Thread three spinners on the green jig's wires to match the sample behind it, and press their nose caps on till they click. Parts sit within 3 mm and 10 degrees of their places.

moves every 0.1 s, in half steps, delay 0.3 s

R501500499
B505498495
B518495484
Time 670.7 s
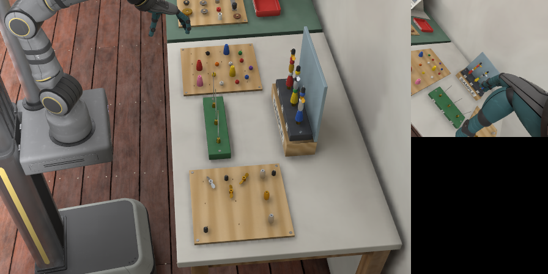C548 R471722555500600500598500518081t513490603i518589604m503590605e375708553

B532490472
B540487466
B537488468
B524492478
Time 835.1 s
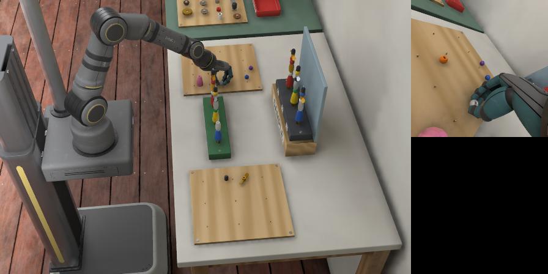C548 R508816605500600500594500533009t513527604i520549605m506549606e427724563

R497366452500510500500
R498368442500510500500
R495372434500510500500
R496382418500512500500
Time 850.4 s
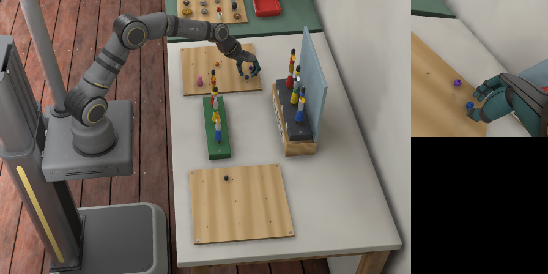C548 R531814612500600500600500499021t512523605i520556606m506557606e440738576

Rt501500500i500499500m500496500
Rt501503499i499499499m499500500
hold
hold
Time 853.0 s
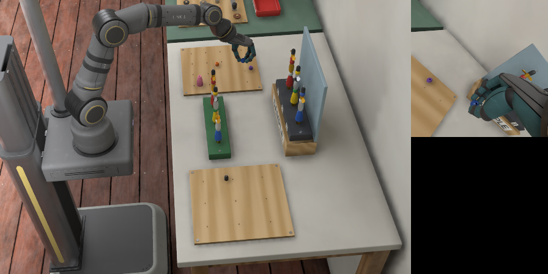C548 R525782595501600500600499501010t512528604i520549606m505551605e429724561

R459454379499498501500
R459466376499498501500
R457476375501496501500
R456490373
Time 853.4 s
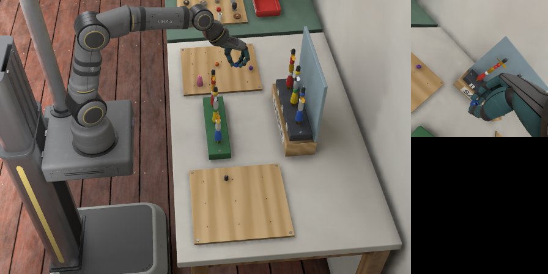C548 R518771575500600500600500504010t512528604i520549606m505551605e419718550

R457502372500496500500
R457518375
R460530383499498501500
R469534406
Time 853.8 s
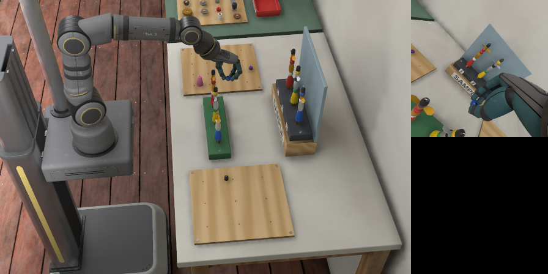C548 R511768554500600501600500505010t512528604i520549606m505551605e408716542

R479530432499498501500
R490518462
hold
R500502494
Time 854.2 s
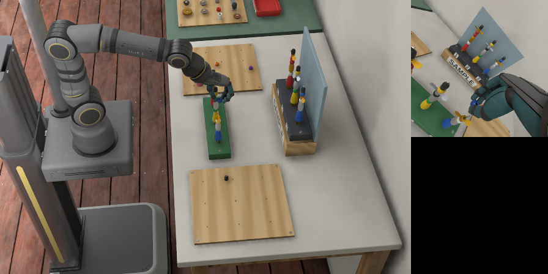C548 R505772536500600500600500507010t512528604i520549606m505551605e402716538

hold
hold
hold
hold
R501500501
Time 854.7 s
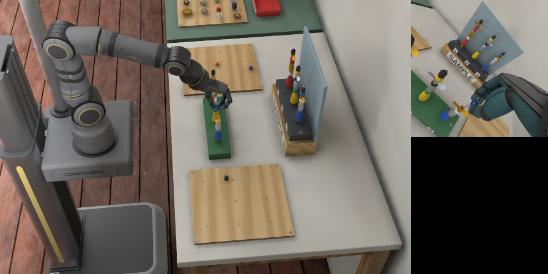C548 R504774532500600500600500507010t512528604i520549606m505551605e401716538

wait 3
R501508501
R501514501
R501524501
R500528500
R501532499
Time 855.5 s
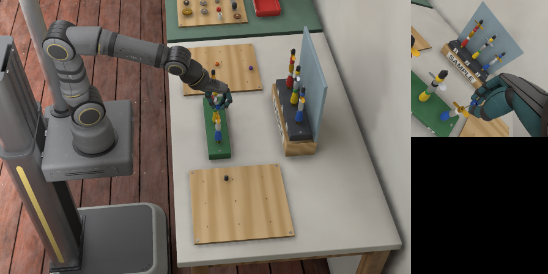C548 R504774533500600500600500507010t512528604i520549606m505551605e401716538

R501534499
R501524499
hold
R500504500
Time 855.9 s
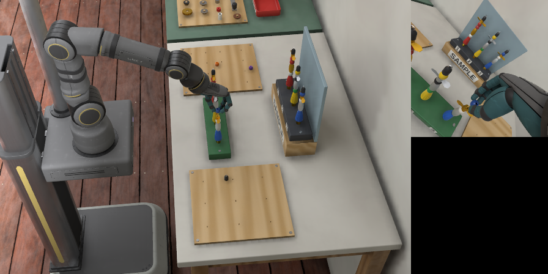C548 R504778533500600500600500507010t512528604i520549606m505551605e402716538

hold
hold
hold
Rt500501500i500499500
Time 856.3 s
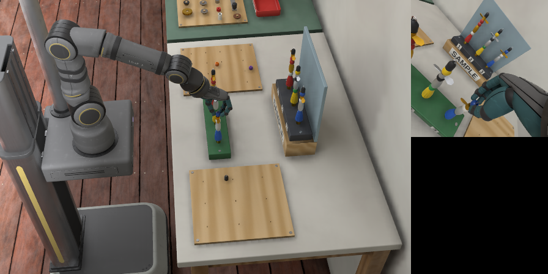C548 R504782533500600500600500507010t512528604i520549606m505551605e403716538

R501502499t500499500i500499500
Ri500501500m500501500
R501504499t500498500i500502500m500502500
R501500499t500498500i500503500m500503500
R501496499t500497500i500504500m500504500
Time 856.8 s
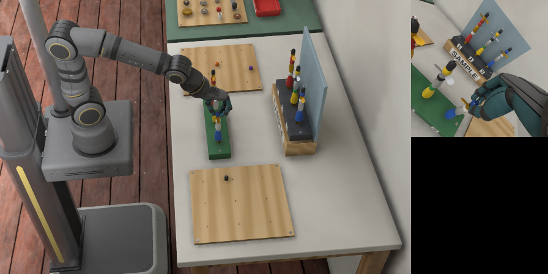C548 R504782533500600500600500507010t512527605i520549606m505551605e402716538

R501484493t500496500i500507500m500504500
R504476482
R508490449500504500500t501498500
R513516418500508500500
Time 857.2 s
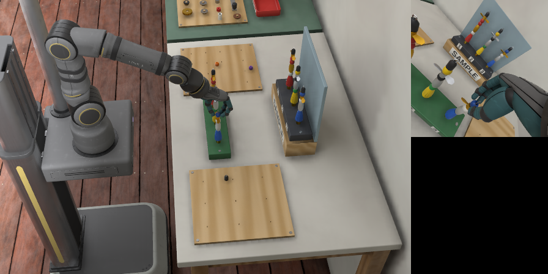C548 R504782533500600500600500507016t512525605i520551606m505554605e403716538

R513546398501512501500
R514566394500512500500
R514578397500514500500
R514588402499514499500
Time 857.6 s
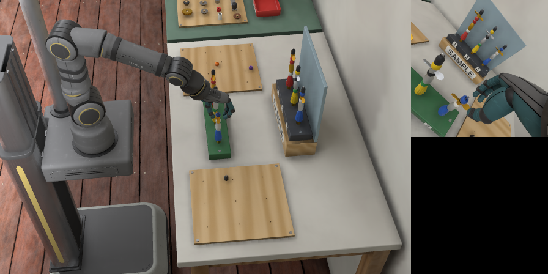C548 R504780528500600500600500506023t512522605i520557606m505557605e404716538

R512596414500516500500
R508600426499514499500
R505586449500512500500
R504566467499508499500
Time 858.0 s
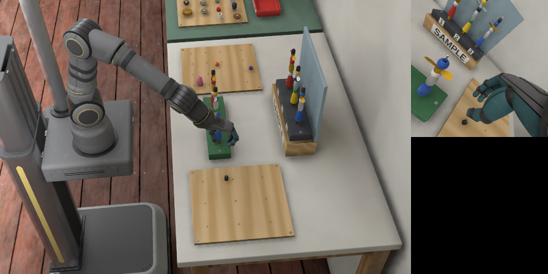C548 R507792509500600500600500498023t513522605i520557606m505557605e417717541

R503538486
hold
hold
hold
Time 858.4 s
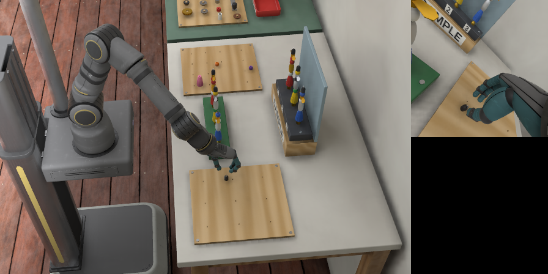C548 R508806499500600500600500491023t513522605i520557606m505557605e429721540

hold
R504514501
R504528504e521508504
R504536504e525512503
R503536503e523510500
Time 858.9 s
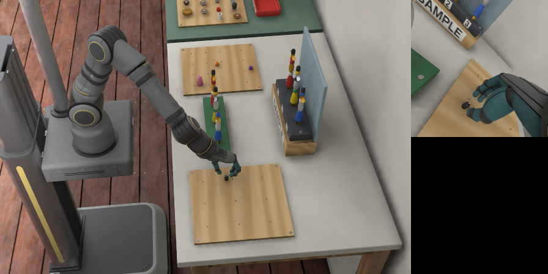C548 R508810498500600500600500490023t513522605i520557606m505557605e430721539

R501524499
hold
R500504500501500501500
hold
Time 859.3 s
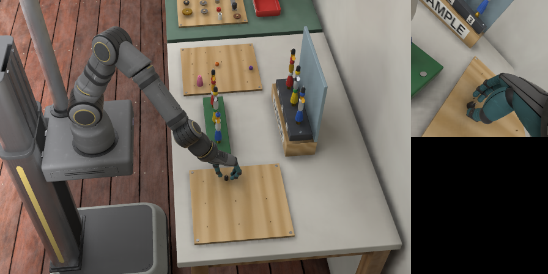C548 R509814499500600500600500490023t513522605i520557606m505557605e433723539

hold
hold
Rt500506500i500493500m500495500
hold
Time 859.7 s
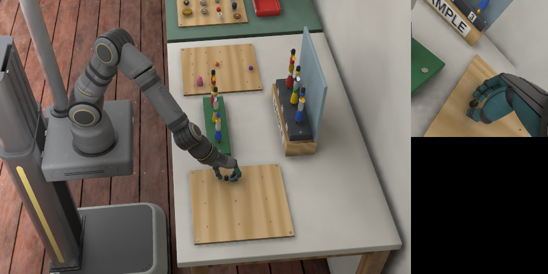C548 R509816499500600500599500490023t513522605i520557606m505557605e434723539

Rt500506500i500493500m500495500
Rt500505500i500493500m500494500
Rt500505500i500493500m500495500
Rt500505500i500492499m500494500
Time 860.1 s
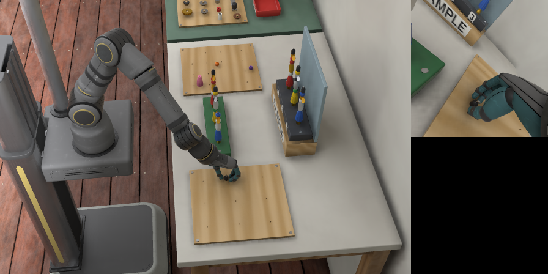C548 R509816499500600501599501490013t513527605i520552606m505553606e434723539

Rt500500499i499498499m500494500
Rt500504499i499495499m500498499
Rt501505498
hold
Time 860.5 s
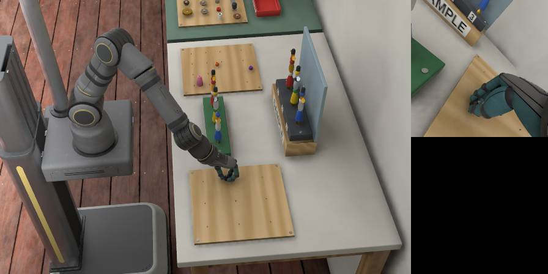C548 R509816499500600500599500490006t513529605i521547607m505548606e434723539

hold
hold
hold
hold
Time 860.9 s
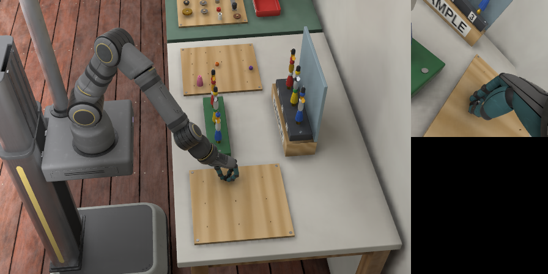C548 R509816499500600500599500490005t512529605i521545606m505547606e434723539

R500484500
R501466501
R500436508500496500500
R499412516500494500500
R496396533500490500500
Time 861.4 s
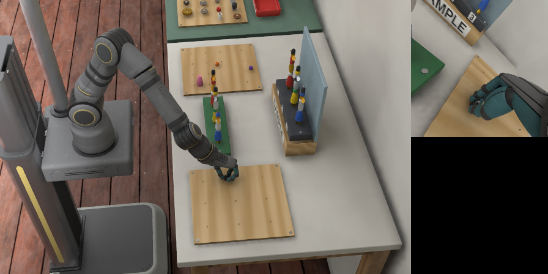C548 R509815499499600500600501490005t512529605i521545606m505547606e434723539

R494392547500490500500
R491396561500488500500
R490400571500488500500
R490408579500488500500
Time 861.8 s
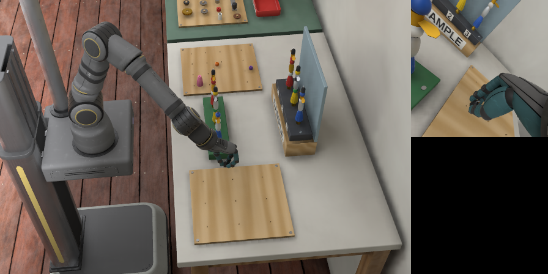C548 R508801502500600500600500494005t512528605i521545606m505547606e427720541

R487414585500490500500
R486426592500490500500
R486440595501490501500
R488462581500492503500
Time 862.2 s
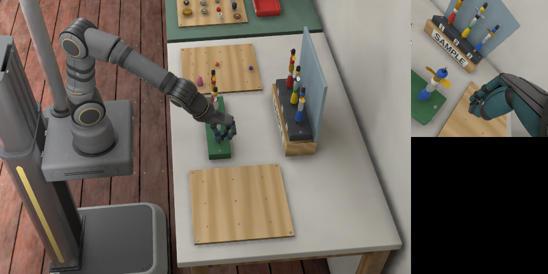C548 R507784515500600500600500501005t512528605i521545606m505547606e412716540

R492480562501494501500
R496492535
R499498516500498500500
hold
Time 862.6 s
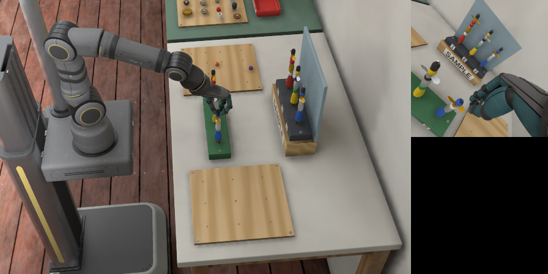C548 R504775529500600500600500506005t512529605i521545606m505547606e402716537

hold
hold
R503506500
R503512500
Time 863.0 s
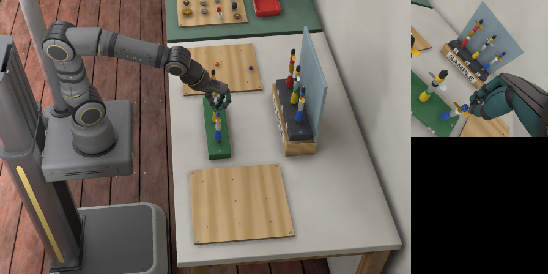C548 R504774533500600500600500507005t512529605i521545606m505547606e401716537

R503518500
R501520501
hold
hold
R501502499
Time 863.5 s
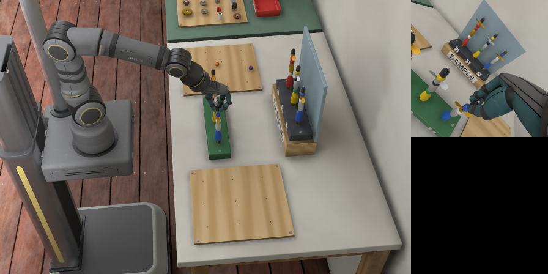C548 R504776533500600500600500507005t512529605i521545606m505547606e402716537

hold
hold
hold
Rt501503500i499498500
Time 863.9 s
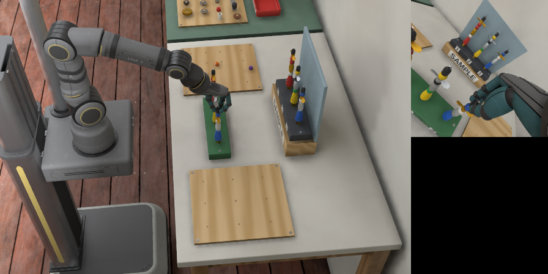C548 R504778533500600500600500507005t512529605i521545606m505547606e402716537

R501502499t500501500i500501500m500499500
Rt500499500m500501500
R500504500t500499500i500503501m500502500
R500500500t500498499i501506501m500503500
R500496500t501498499i500505500m500504500
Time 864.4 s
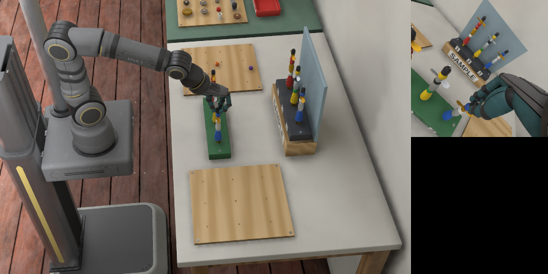C548 R504778533500600500600500507006t512527605i521545606m505547606e402716537

R503486500t501495500i499510500m500507500
R504478499t501497500i499510499m500505500
R504474499t500499500i499504498
R503472500t500501500i500502499
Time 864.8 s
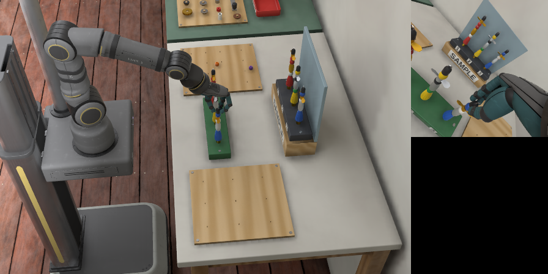C548 R504778533500600500600500507011t512525604i521547607m505551606e402716537

R503480500
Ri500501500
hold
hold
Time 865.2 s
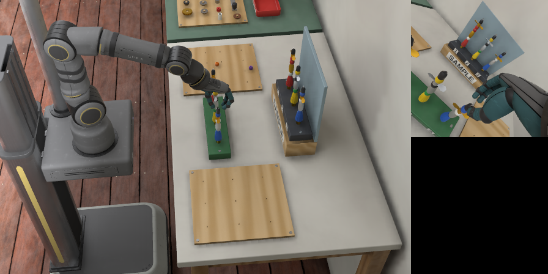C548 R504774533500600500600500507019t513523605i520554606m505555606e402716537

Rt500504500i500496500m500497500
Rt500506500i500494500m500494500
Ri500494500
Rt500505500i500493500m500494500
Rt500505500i500493500m500494500
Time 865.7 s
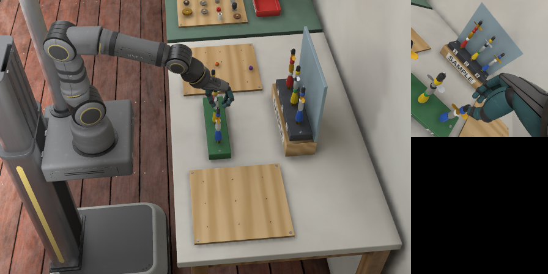C548 R504773533500600500600500507015t513525605i520553606m505554606e402716537

Rt500505500i500493500m500494500
Rt500505500m500494500
Rt500503499i500496499m500498499
Rt501508497i499496498m500496497
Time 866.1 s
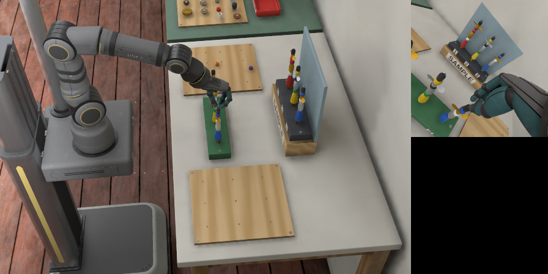C548 R504773533500600500600500507002t513532605i520545606m505546606e402716537

R501506499t501514494i498493497m500494496
R501514499
R501520499t500504499i499498500m500498500
R501522499t500502500m499499500
R500522500t500502499
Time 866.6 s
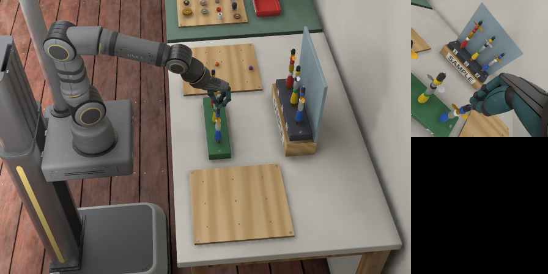C548 R504773533500600500600500507000t513536604i520541605m506542604e402716537

R500526500t501506498i499495498m499497499
R501530501
R503532500i499495498
R503534500
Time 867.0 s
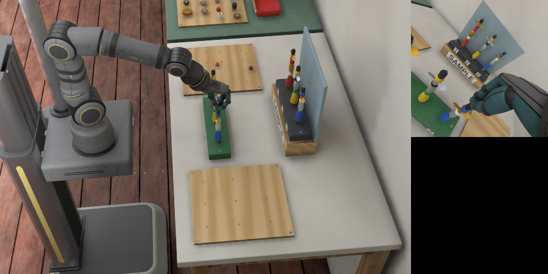C548 R504775533500600500600500507000t512536604i520542605m505542605e402716537

hold
hold
hold
R503520500t501503499i500499500m500501500
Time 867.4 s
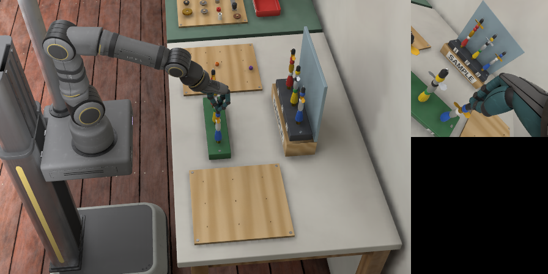C548 R504775533501600500600499507000t513536604i520540605m505542605e402715537

R503502500t500489502i502512503m501514502
R503468500t501477502i502528502m501525502
R501432501t501471501i501529500m500526500
R490398499t500471499i500526498
R476390499t499484499i498513498m500513499
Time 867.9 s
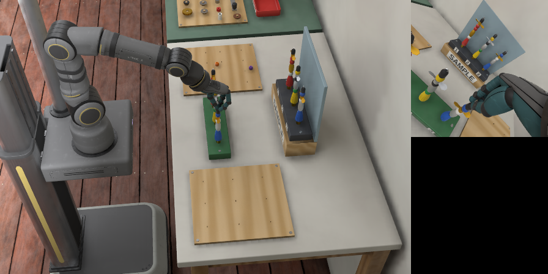C548 R504775533500600500600500507001t513534604i522546607m505549606e402716537

R450412496i498507498
R425440494t500498500
R424470492
R439488494
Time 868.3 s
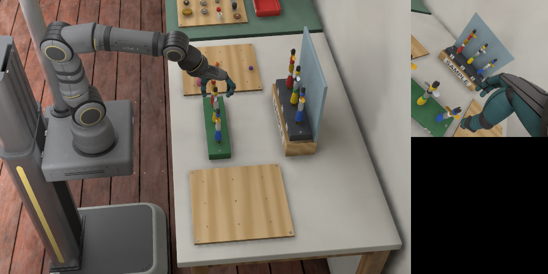C548 R502760533500600500600500507058t513504605i521575607m505573606e399716536

R467498496
hold
hold
hold
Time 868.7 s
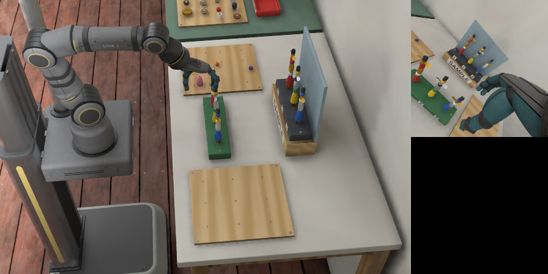C548 R490754532500600500600500507061t513502605i520576605m506576606e388718533

hold
hold
hold
hold
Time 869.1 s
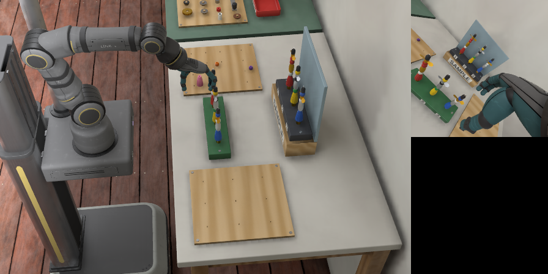C548 R489754532500600500600500507061t513502605i520576605m506576606e386718533

hold
hold
hold
hold
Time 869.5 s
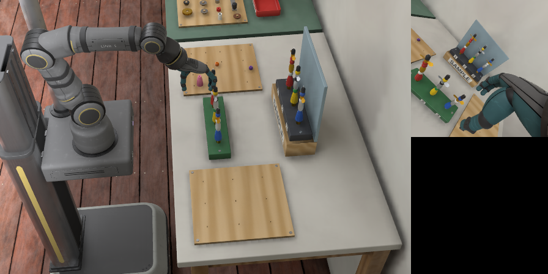C548 R489754532500600500600500507061t513502605i520576605m506576606e386718533

done
